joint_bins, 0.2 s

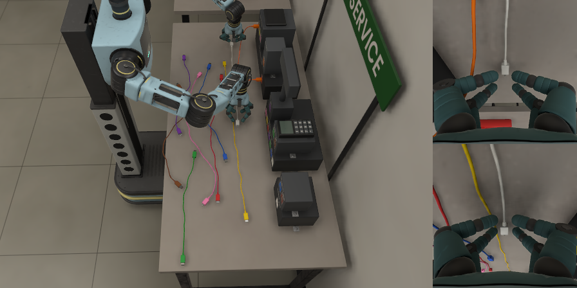R joints 76 26 -98 86 72 -89 66, 481 -144 17, -1 -26 -97, 100 -6 0, 17, tips 19 -17 109, 19 17 109, -19 21 131, -19 -21 131. L joints 84 54 -103 97 73 -83 45, 482 317 48, 1 26 -97, -100 4 0, 17, tips 19 17 109, 19 -16 109, -19 -21 131, -19 21 131. Torso joints 742. Base. Camera 348 -1064 1270, 2 53 -85, 100 -3 1

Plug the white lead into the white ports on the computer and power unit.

127 128 128 127 127 129 128 40 128 128 128 128 128 128 128 128 128 128 128 128 123 124 124 123 125 136 130 39 128 128 128 128 128 128 128 128 128 128 128 128 128 128 128 128
